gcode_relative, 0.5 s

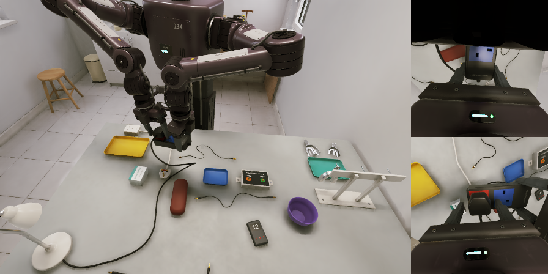R 392 66 223, -1 23 -97, -3 97 23, 73. L 383 174 213, 0 1 -100, -100 0 0, 60. Base. Camera 820 463 745, -65 -30 -70, -43 90 1

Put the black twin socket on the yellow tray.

T1 G91 G1 X-1.3 Y-2.2 Z2.3 A3.0 B0.2 C0.0 S99.7
T2 G91 G1 X0.1 Y0.9 Z-1.4 A-1.4 B-0.2 C0.0 S49.8
